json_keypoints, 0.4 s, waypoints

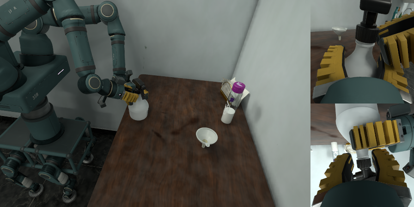R 597 -54 139, 66 54 -53, -63 78 0, 37. L 622 -35 101, 66 -75 5, -75 -67 0, 58. Camera 774 -708 642, -8 77 -64, 99 14 4
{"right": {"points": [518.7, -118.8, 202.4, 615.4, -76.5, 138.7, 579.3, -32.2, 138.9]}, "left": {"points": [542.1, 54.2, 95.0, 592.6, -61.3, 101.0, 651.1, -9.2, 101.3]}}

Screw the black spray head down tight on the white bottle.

{"right": {"points": [514.2, -123.8, 209.1, 609.9, -80.8, 144.5, 574.5, -37.8, 144.7]}, "left": {"points": [541.8, 54.5, 88.4, 596.3, -57.6, 93.2, 647.0, -12.4, 93.0]}}
